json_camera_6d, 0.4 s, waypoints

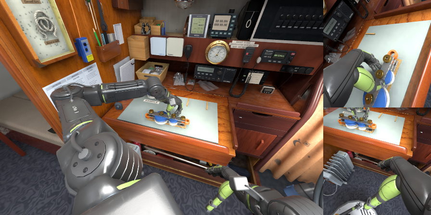R 154 259 419, -51 64 57, 29 -50 82, 96, tips 15 -12 123, 21 106 124, 4 106 125, -13 107 122, -28 104 102. L 64 38 682, 0 78 63, -82 35 -44, 30, tips 15 -24 124, 24 -69 125, 6 -69 125, -10 -41 64, -22 -40 58. Base. Head 59 38. Camera 528, 0 -78 -62
{"right": {"position": [0.154, 0.259, 0.419], "rotation": [-0.808, -0.585, -0.072, 0.288, -0.498, 0.818], "gripper": 0.096, "thumb": [0.015, -0.012, 0.123], "index": [0.021, 0.106, 0.124], "middle": [0.004, 0.106, 0.125], "ring": [-0.013, 0.107, 0.122], "little": [-0.028, 0.104, 0.102]}, "left": {"position": [0.064, 0.038, 0.682], "rotation": [0.565, 0.519, -0.641, -0.825, 0.353, -0.441], "gripper": 0.030, "thumb": [0.015, -0.024, 0.124], "index": [0.024, -0.069, 0.125], "middle": [0.006, -0.069, 0.125], "ring": [-0.010, -0.041, 0.064], "little": [-0.022, -0.040, 0.058]}, "base": [0.000, 0.000, 0.000], "head": [1.037, 0.672]}

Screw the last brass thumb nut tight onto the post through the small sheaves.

{"right": {"position": [0.155, 0.260, 0.419], "rotation": [-0.807, -0.586, -0.071, 0.288, -0.497, 0.819], "gripper": 0.096, "thumb": [0.015, -0.012, 0.123], "index": [0.021, 0.106, 0.124], "middle": [0.004, 0.106, 0.125], "ring": [-0.013, 0.107, 0.122], "little": [-0.028, 0.104, 0.102]}, "left": {"position": [0.064, 0.038, 0.683], "rotation": [0.958, 0.183, -0.222, -0.288, 0.596, -0.749], "gripper": 0.022, "thumb": [0.015, -0.029, 0.124], "index": [0.024, -0.064, 0.125], "middle": [0.007, -0.065, 0.126], "ring": [-0.010, -0.040, 0.066], "little": [-0.021, -0.039, 0.060]}, "base": [0.000, 0.000, 0.000], "head": [1.037, 0.671]}
